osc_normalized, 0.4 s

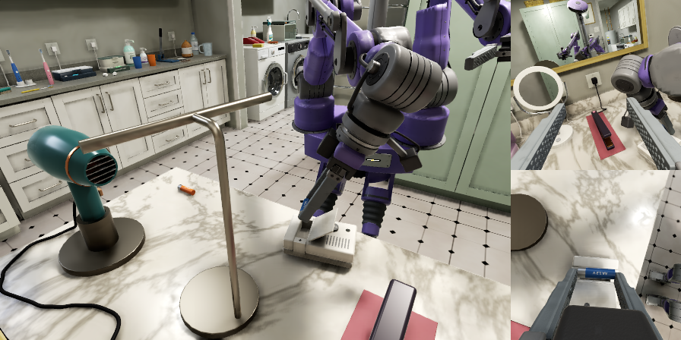R 564 20 908, 6 -43 -90, -99 -12 0, 49. L 445 251 1134, 93 -37 -7, -38 -92 -14, 80. Camera 974 143 1205, -77 -43 -47, -47 88 -4

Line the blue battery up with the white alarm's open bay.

[0.001, -0.007, -0.131, 0.000, 0.000, 0.000, 0.07, 0.000, -0.001, 0.000, 0.000, 0.000, 0.000, -1.00]
